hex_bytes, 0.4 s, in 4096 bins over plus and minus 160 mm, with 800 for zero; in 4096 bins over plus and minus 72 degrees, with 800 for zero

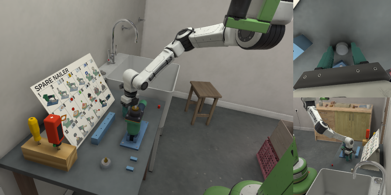R -29 640 856, 0 100 0, 64 0 77, 50. Base. Camera 657, 6 52 85, 99 -11 0

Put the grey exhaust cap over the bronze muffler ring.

7FC7FD801800800800BE2800800800
